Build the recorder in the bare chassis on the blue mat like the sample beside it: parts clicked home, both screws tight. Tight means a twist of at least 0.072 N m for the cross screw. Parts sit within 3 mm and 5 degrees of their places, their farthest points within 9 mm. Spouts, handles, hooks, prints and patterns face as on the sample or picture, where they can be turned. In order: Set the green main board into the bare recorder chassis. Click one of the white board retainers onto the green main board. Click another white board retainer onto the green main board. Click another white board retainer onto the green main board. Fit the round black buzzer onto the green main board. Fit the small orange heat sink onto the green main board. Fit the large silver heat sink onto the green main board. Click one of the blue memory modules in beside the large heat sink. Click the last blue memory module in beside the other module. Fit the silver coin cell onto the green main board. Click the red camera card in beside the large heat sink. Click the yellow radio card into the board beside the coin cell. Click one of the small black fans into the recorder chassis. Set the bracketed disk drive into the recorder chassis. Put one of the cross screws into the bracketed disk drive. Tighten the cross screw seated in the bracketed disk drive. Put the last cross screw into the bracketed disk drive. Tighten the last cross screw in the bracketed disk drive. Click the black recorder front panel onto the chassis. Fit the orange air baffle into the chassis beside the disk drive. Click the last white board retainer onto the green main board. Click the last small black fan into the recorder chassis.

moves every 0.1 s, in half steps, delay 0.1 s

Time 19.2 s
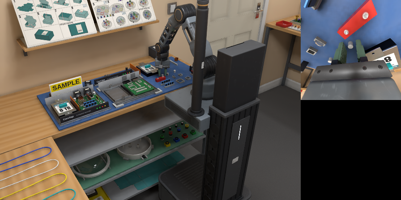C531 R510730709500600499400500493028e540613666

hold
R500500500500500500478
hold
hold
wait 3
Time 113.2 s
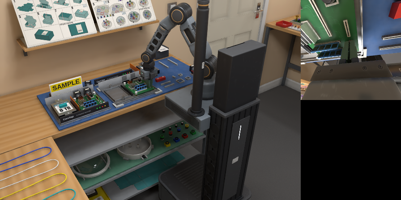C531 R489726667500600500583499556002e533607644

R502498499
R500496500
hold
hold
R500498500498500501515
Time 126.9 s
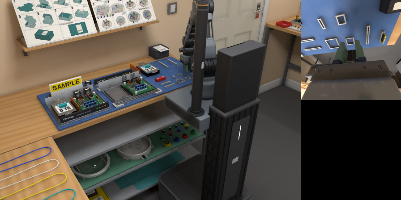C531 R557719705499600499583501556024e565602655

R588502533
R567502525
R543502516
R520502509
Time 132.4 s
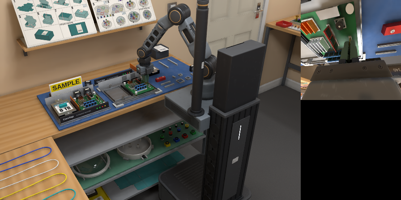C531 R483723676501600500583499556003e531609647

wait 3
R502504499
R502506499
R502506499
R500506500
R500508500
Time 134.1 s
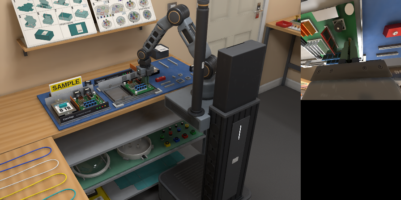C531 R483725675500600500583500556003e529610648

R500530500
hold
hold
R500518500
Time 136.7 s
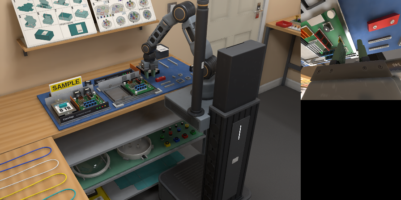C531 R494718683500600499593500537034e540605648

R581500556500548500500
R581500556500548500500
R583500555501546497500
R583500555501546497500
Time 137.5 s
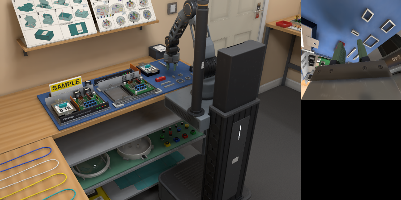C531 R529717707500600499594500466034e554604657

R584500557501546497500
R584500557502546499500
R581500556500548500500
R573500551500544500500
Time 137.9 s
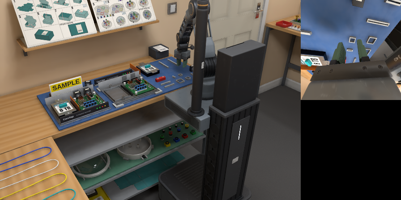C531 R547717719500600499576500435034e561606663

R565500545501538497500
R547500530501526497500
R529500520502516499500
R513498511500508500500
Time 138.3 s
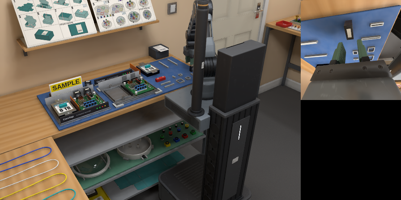C531 R559717728500600499558499418034e565608667

hold
hold
hold
hold
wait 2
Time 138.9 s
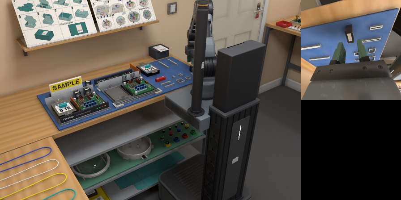C531 R560717728500600499556499417034e565608667

hold
R506512506
R511522510
R511530510
R509532506
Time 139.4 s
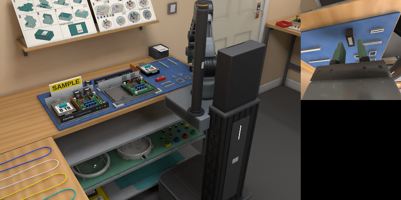C531 R562721730500600499556499417034e565610671

R504530502
R500522500
R500510500
hold
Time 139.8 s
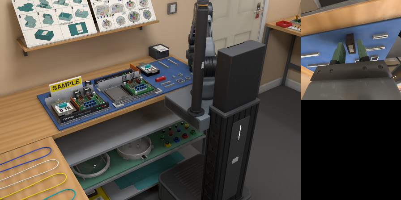C531 R562726730500600499556499417034e565613674

R500500500500498500475
hold
hold
hold
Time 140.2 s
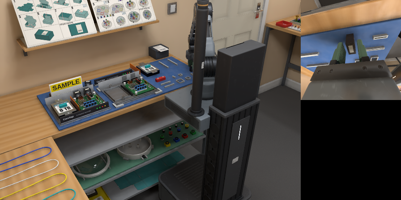C531 R562726730500600499557499418034e565613674

hold
hold
hold
hold
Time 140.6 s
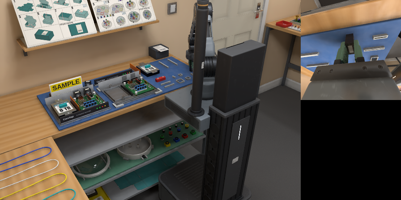C531 R562726730500600499557499418019e565613674

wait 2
R493484497
R481468493
R449468482
R415480472
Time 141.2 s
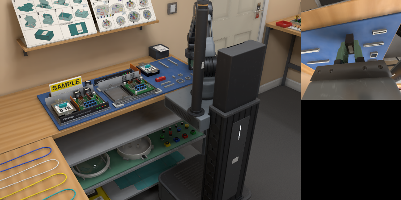C531 R557721728500600499557499418019e563610670

R397488467500500500500
R396490465
R396490465
R396490465
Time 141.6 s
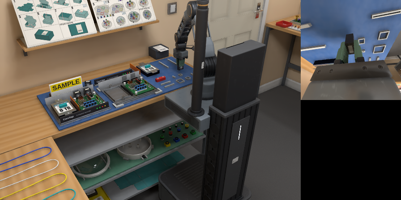C531 R535718721501600499557499418019e554608665

R396490465
R396490465
R395492466
R395492466501502502500
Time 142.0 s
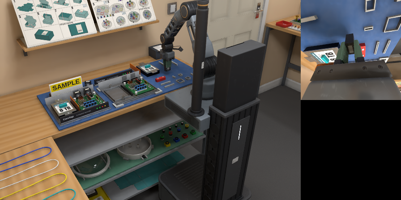C531 R512716713501600499557499418019e545608661

R396494465
R396494465
R395496466
R395496466
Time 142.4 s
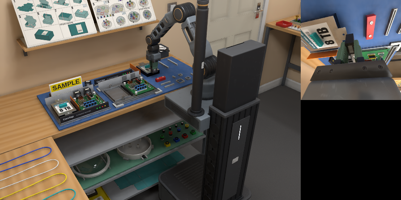C531 R490715705501600500556499417019e536611658

R396496465
R400498467
R418510473
R438522479
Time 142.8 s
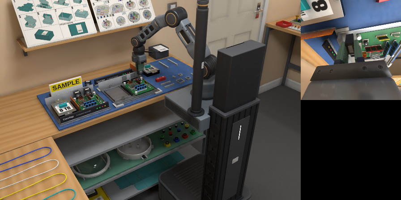C531 R469715698501600500556499417019e525617657

R465528489
R486528497
R498518501
hold
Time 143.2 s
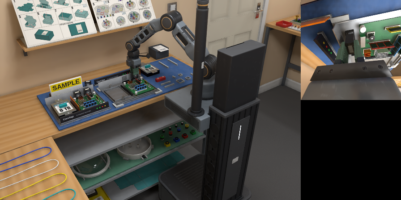C531 R464721696501600500556500417019e521621658

hold
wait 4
R500502500498500501500
R499504498
R500506500
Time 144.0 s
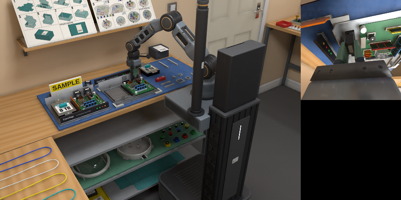C531 R464721696500600499556499417019e521621658

R500506500
R500506500
R500508500
hold
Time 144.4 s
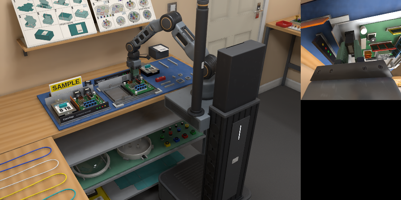C531 R464722696500600499556499417019e520622658

hold
hold
R500504500
R500510500
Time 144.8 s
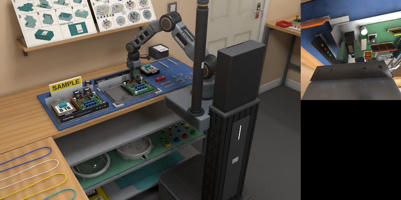C531 R464723696500600499556499417019e520622658

R500514500
R500514500
R500516500
R500522500
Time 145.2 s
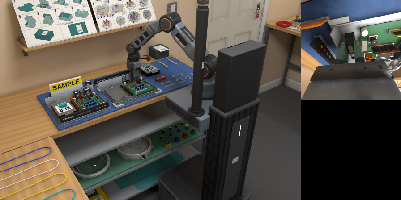C531 R464725696500600500556500417019e519623659

R500528500
R500532500
hold
R500532500
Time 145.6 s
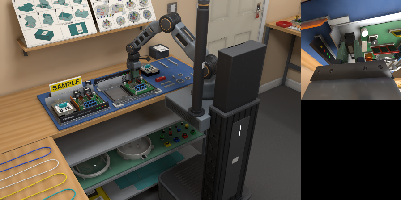C531 R464725696500600500556500417019e519623659

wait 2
R500520500
R500510500
R500502500
R500498500
hold
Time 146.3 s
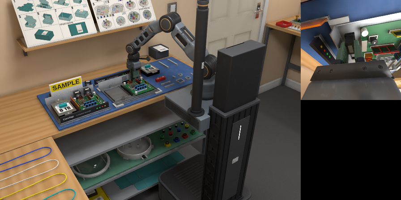C531 R464725696500600500556500417019e520622659

hold
R500498500498500501510
R500498500498500501506
hold
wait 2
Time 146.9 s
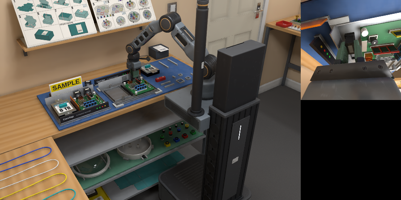C531 R464725696500600500556500417025e520622659

hold
hold
hold
R501482502
R505462509
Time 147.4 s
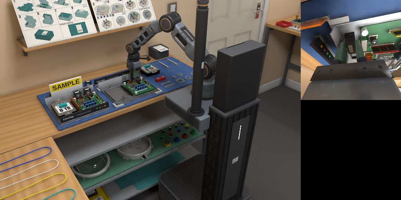C531 R464724696500600499556499417025e520622658

R519456535
R536466567
R544480588
R549492592501500497500
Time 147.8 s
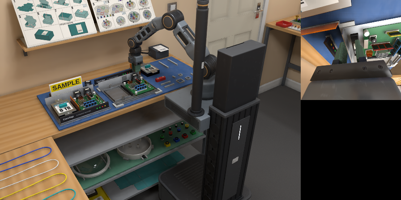C531 R469716706499600499556500417025e525620663

R547498588
R541500578
R530500557
R518500533
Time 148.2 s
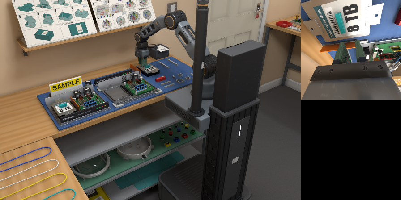C531 R478715724500600499556499417025e528624670

R508500516
hold
hold
hold
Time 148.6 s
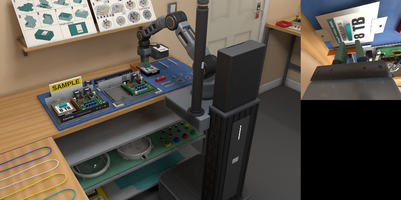C531 R480715727501600499556499417025e529625672

hold
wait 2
R512510509
R524522516
R524532516
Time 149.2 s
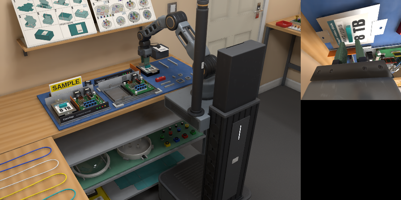C531 R482718729501600499556499417025e529625673

R515536509
R508534505
R503528501
R500516500
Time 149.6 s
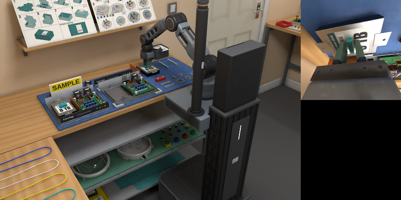C531 R485725731500600499556499417025e529628675

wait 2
R500498500500500500475
hold
R500500500
hold
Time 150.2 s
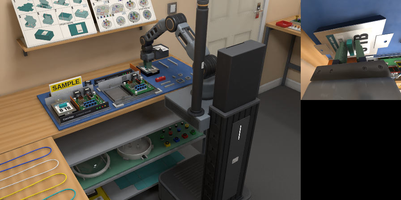C531 R484725731501600499556499417017e529628675

hold
hold
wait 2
R499482498
R496462493
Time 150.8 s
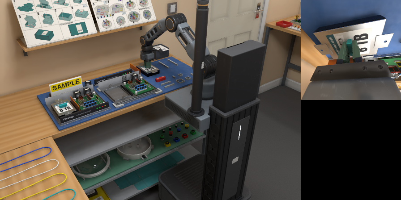C531 R484725730501600499556499417012e529628675

R485434476
R475418455
R461438432
R453470416
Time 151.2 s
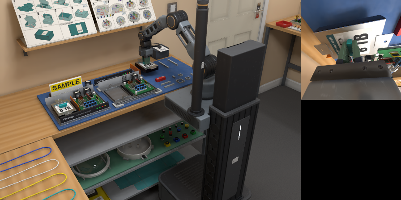C531 R480712724500600500556499417012e530620667

R446490409
R446494409
R448496407
R448496407
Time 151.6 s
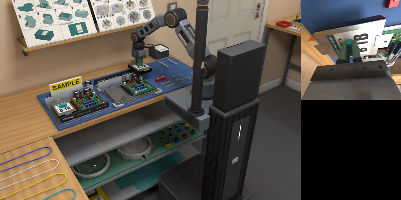C531 R469711704501600500556499417012e526617657

R448496407
R446496409
R446496409
R448496407
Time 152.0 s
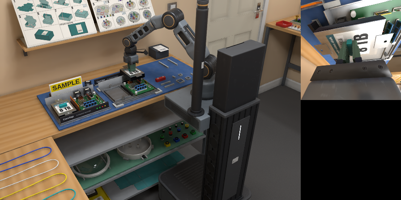C531 R458711683501600500556499417012e521616649

R448496407
R448496407
R447500410
R451508415
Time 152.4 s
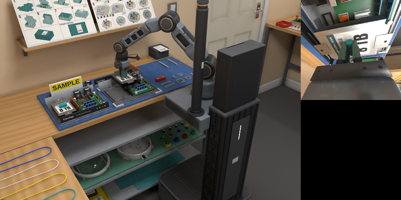C531 R447711663501600500556499417012e516618641

R464524438
R478538460
R490538483
R498528497
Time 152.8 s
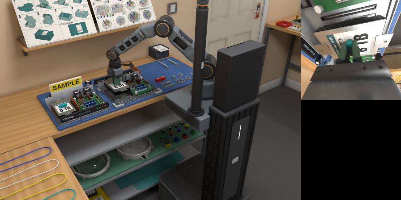C531 R440718651501600500556499417012e510623637

R501510502
R503500501
hold
hold
hold
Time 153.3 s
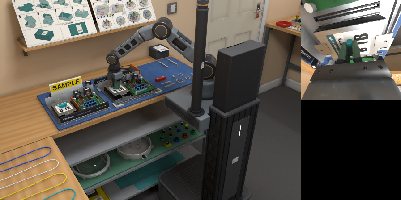C531 R440721651501600500556499417012e509624637

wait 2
R500498500
R498500501502500499500
R498502501
R500502500
R503504501
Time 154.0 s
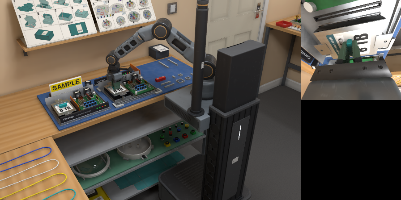C531 R439722651501600501556500417012e508625637

R503504501
hold
hold
R500496500
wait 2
R500500500
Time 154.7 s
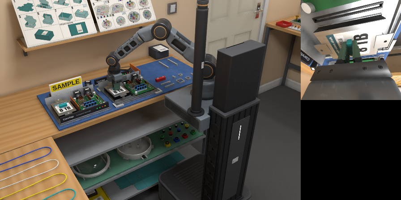C531 R439723651501600501556500417012e508625637

R500504500
R502506499
R502504499
hold
